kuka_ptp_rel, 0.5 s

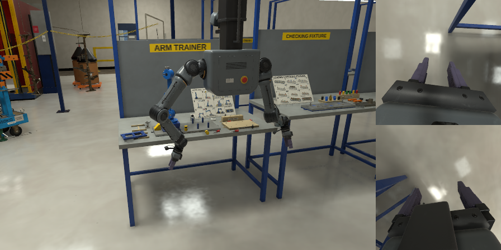R joints -16 7 42 79 18 -82 52, 117 -594 643, -34 -13 -93, -89 37 27, 94. L joints -20 45 -48 93 10 -63 -48, 153 377 587, 7 40 -92, 99 -16 0, 48. Torso joints 451. Base. Camera -1518 684 1456, 92 -24 -31, -26 -97 -2

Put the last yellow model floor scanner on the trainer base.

R: PTP_REL {A1 0.04, A2 0.02, A3 0.05, A4 -0.17, A5 -0.04, A6 0.12, A7 -0.01}
L: PTP_REL {A1 -0.21, A2 -0.66, A3 -11.29, A4 12.75, A5 33.38, A6 2.05, A7 4.59}
